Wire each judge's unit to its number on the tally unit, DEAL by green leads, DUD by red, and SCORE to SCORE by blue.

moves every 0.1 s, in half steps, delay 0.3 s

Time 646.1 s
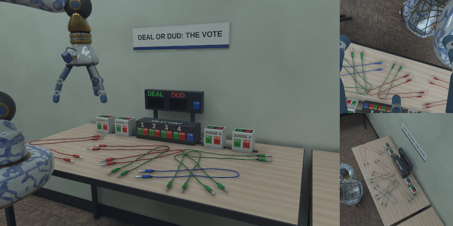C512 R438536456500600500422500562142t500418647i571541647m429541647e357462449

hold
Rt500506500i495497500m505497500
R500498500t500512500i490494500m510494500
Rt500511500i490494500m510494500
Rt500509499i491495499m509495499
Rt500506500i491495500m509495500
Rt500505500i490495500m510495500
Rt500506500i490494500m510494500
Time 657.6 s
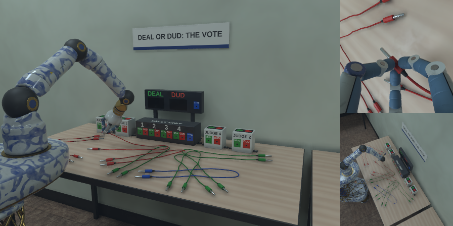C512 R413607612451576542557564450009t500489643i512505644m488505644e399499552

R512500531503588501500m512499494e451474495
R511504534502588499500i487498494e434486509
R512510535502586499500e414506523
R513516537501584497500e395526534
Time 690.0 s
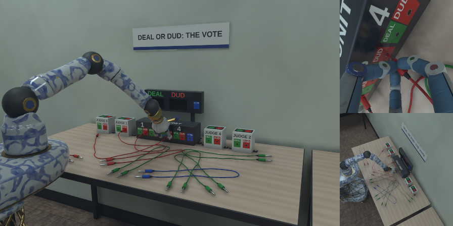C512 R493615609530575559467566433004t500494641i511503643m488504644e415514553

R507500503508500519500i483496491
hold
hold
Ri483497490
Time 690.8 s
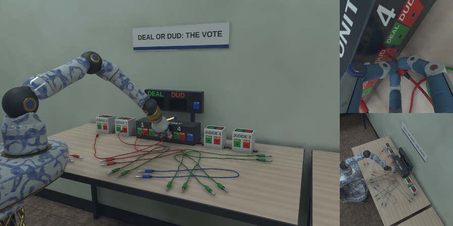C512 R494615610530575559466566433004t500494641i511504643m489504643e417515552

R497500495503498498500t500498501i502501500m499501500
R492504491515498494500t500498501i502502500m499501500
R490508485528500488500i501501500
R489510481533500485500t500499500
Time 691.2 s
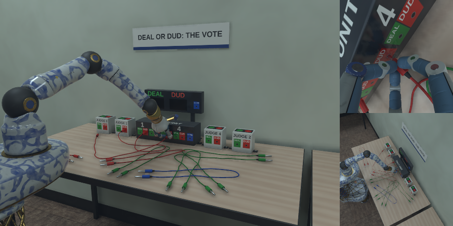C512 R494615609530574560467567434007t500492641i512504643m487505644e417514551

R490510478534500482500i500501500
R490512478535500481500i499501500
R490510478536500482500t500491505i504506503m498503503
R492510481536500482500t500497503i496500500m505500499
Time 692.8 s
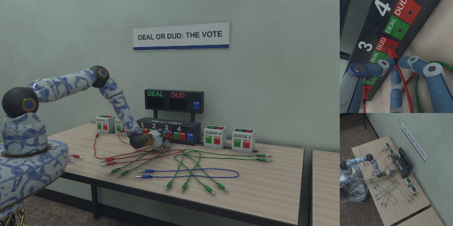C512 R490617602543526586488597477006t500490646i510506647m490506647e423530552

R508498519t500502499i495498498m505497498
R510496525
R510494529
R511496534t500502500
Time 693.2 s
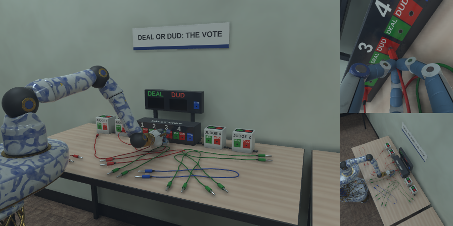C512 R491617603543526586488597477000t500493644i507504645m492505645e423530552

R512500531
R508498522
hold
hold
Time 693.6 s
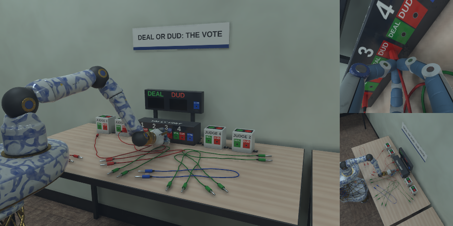C512 R492616606543527586488596477000t500493644i508504644m493505644e423530553

R504498509
R501500502
R499500498t500498500i499499499m501498499
R498500497t500491501i505503501m494502501
R498500497t500487502i510506502m490505502
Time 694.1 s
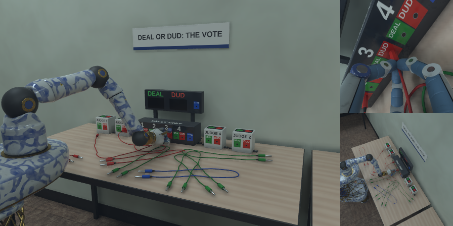C512 R492616606543527586488596476001t500493645i508505645m493506645e423530553

R496496491i510506502m489505502
R490476478m493504501e502472492
R478454469500498500500i503502500
R451444471494494502500
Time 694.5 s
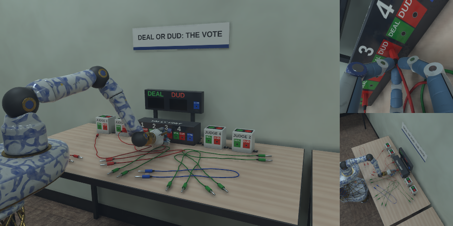C512 R491616605543526586488597477012t500485646i512506646m489507645e423530553

R424446485489490505500
R401466512486486507500
R390488537483484507500
R383500549480482506500
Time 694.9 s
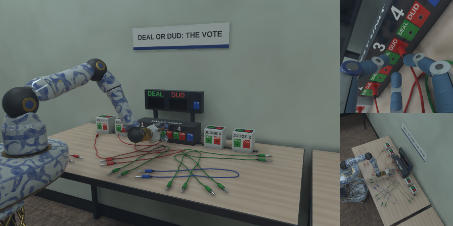C512 R483607599541529587488596474026t500480647i518510647m482511646e417515552

R382500550478480508500e433450505
R385500548477480509500
R385500548476480507500
R385500548477480506500
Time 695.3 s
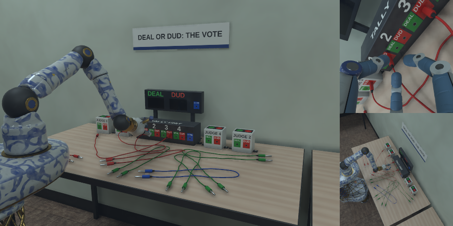C512 R459605607529542586487591460026t500480647i518510647m482511646e403504554

R386500550476480504500
R386500549476480504500
R386500550476480504500
R385500548478482503500
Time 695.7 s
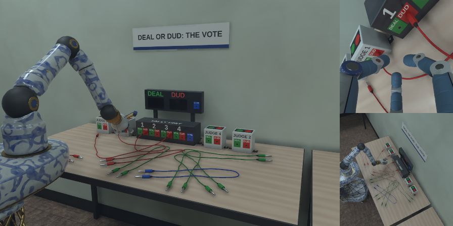C512 R434605617514557581490582443026t500480647i518510647m482511646e388496554

R388500548478482500500
R390508552481484501500
R401516554484486501500e487508509
R435532547490492500500e499526520
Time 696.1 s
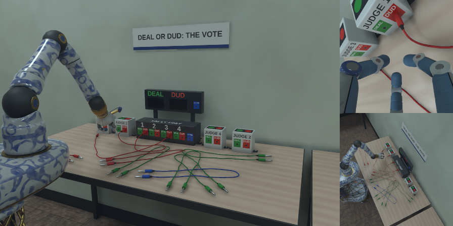C512 R408606627502571571498571429026t500480647i518510647m482511646e378491552

R473540538494496499500e505538528
R491530523
hold
R502500499
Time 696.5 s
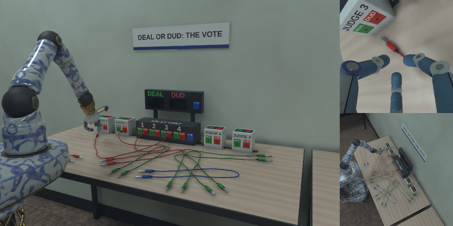C512 R391611637497578563504563423026t500480647i518510646m482511646e376496556

hold
hold
hold
R499514523
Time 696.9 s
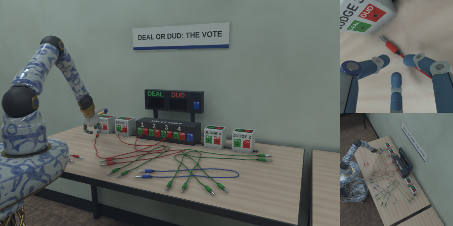C512 R390614639497578563504563422026t500480647i518510646m482511646e376498557

R497530546
R497536553501498502500
R497534546
R499526530
R499520516
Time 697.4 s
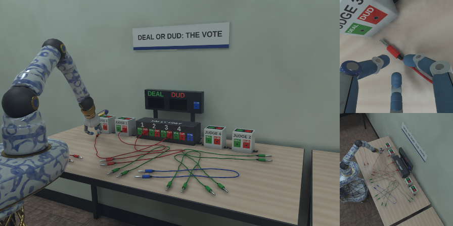C512 R390618646496578562504562422026t500480647i518510646m482511646e379505561

R500512507
R499512503t500502500i499501501m501501501
Rt500504498i499501500m501501500
R501510502t500507497i495500499m505500499
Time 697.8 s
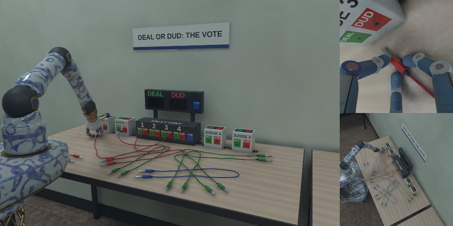C512 R389623651495578563504563423024t500480647i518508645m483508645e380510563

Rt500509496i491498497m509498497
R500508500t500505498i494500498m506500498
Rt500503499i497502500m502502500
R500504500i498502500
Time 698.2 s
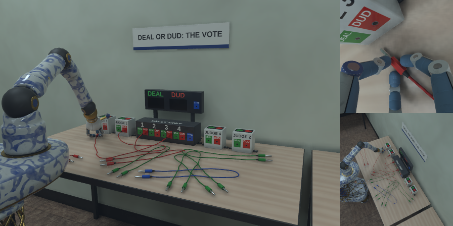C512 R389624651495578563504563423015t500484645i515505644m486505644e380511564

R500496500
R499486498
R499468498i496499499m504499499
R500456500t500503499i495498498m505498498
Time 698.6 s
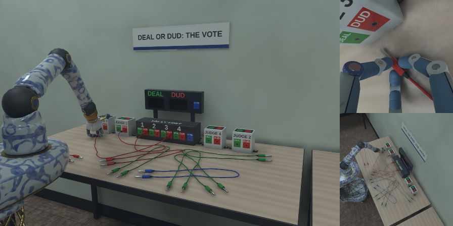C512 R389624652495577563505563423013t500485645i513505644m487505644e380510563

R502470499t500503499i494498497m506498497
Rt500504499i492497497m507497497
R500498500t500504498i491497496m509497496
Rt500503499
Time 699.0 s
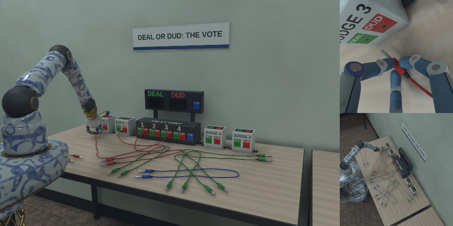C512 R389618651496578563505563423011t500488644i513506644m487506644e382506561

Rm509497496
R500500500502502499500i491497496
R499500498502512499500t500502499i490497495m510497495
R498498497503524498500
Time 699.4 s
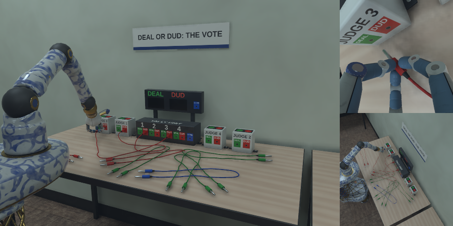C512 R389617651495578563505563423008t500491643i512505644m488505644e383505560

R501494497505528497500
R501494497507530495500
R503496498507530495500
R501496497507530495500
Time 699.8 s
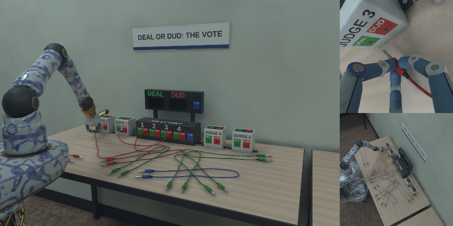C512 R389617651503576564496564424008t500491643i512505644m488505644e369506561

R501496497507530495500
R501496497507530495500i489498495
R500496500505530497500m511497495
R499498498505528497500
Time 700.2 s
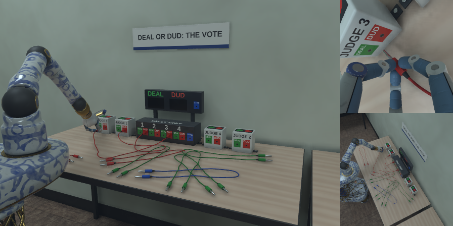C512 R390616650519573565482568429008t500491643i512505644m488505644e352510561

R501498497503518498500
hold
R502500499501502497500
Rm511498495
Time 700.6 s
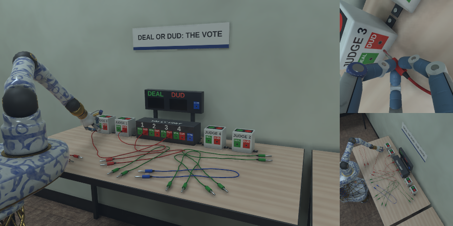C512 R391615650534570562469571437008t500491643i512505644m488505644e341515559

hold
hold
R506500508498500494500
R509502516495500486500
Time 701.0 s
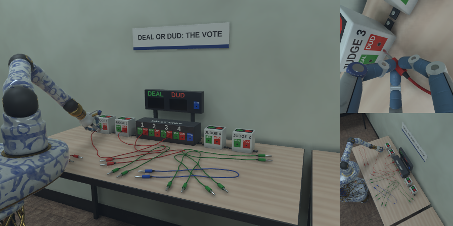C512 R391615650536570562469572437008t500491643i512505644m488505644e339516559

R508502519493500483500
R504500517491500484500i489499495
R506500515
R509498516
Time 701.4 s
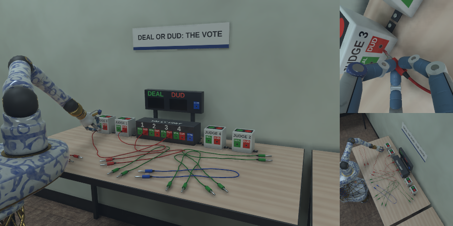C512 R392615652540569561474572436008t500491643i512505644m488506644e338520560

R506498513
R504500509
Ri488499495
Rt500501500m512498495
